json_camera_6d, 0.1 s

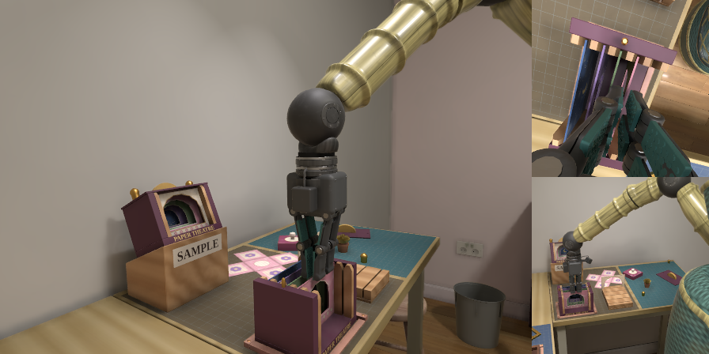R 83 139 526, 3 99 12, 80 4 -59, 7. Camera 317, -3 -99 -11
{"arm": {"position": [0.083, 0.139, 0.526], "rotation": [0.594, -0.112, 0.796, 0.804, 0.045, -0.593], "gripper": 0.007}}

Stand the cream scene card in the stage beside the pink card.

{"arm": {"position": [0.083, 0.105, 0.537], "rotation": [0.594, -0.113, 0.797, 0.804, 0.044, -0.593], "gripper": 0.009}}
